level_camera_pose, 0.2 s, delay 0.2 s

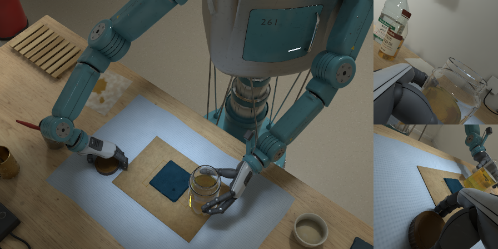R -222 1163 618, 0 100 0, 100 0 -9, 88, tips 15 -5 124, 21 99 125, 4 99 125. L 70 1084 494, -96 28 -4, -4 0 100, 96, tips 15 10 124, 21 -104 125, 4 -104 125. Camera 1182, 2 84 55, 100 -2 0
R444791404500600500600500491088t500500500i500500500m500500500 L518771374404528496496500600096t500500500i500500500m500500500

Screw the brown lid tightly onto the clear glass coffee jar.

R444791405500600500600500491072t500514501i500489501m500493500 L518771374404528496496500600087t500494501i500507501m500508500
